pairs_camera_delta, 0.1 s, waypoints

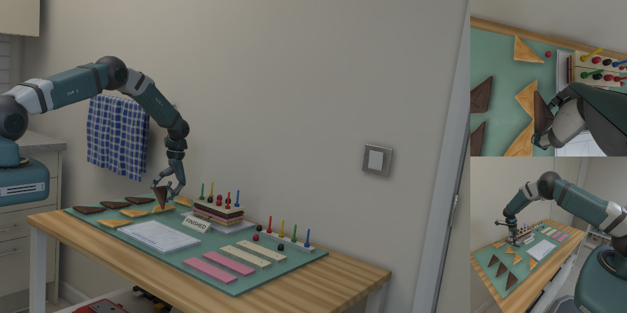R -260 129 1720, -69 72 1, 71 67 23, 36, tips 15 12 125, 15 81 126, 6 44 71. Base. Camera 572, 10 -98 -19

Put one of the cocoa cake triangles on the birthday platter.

position x=-2 y=+10 z=-32 rotation rx=-11.0 ry=+17.1 rz=+7.6 grip=-1 thumb thumb_x=+0 thumb_y=+1 thumb_z=+0 index index_x=+0 index_y=-2 index_z=+0 middle middle_x=+0 middle_y=+0 middle_z=+1 | base forward=+0 left=+0 turn_left=+0.0
